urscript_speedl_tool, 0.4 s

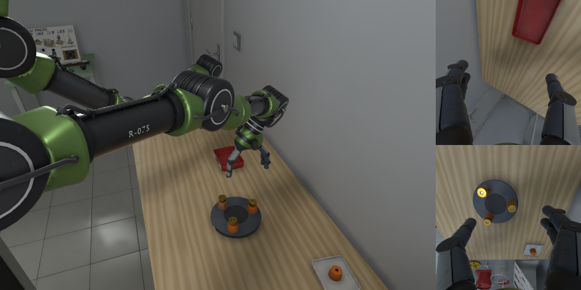R 84 625 748, 0 100 -1, 92 0 39, 113, tips 0 -66 146, 12 64 147, -12 64 147. L -25 622 1091, 32 88 35, -81 45 -38, 126, tips 0 75 145, 12 -74 147, -12 -74 147. Base. Camera 817, -1 58 82, 100 2 0

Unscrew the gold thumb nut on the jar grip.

speedl(in_tool([0.000, 0.000, 0.000, 0.00, 0.00, 0.02]), a=5) # right
rq_move(89) # right
set_thumb([0.000, 0.035, 0.000]) # right
set_index([0.000, -0.035, 0.000]) # right
set_middle([0.000, -0.035, 0.000]) # right
speedl(in_tool([0.000, 0.000, 0.000, 0.00, 0.00, 0.00]), a=5) # left
rq_move(0) # left
set_thumb([0.000, 0.000, 0.000]) # left
set_index([0.000, 0.000, 0.000]) # left
set_middle([0.000, 0.000, 0.000]) # left
set_base([0.000, 0.000, 0.000])
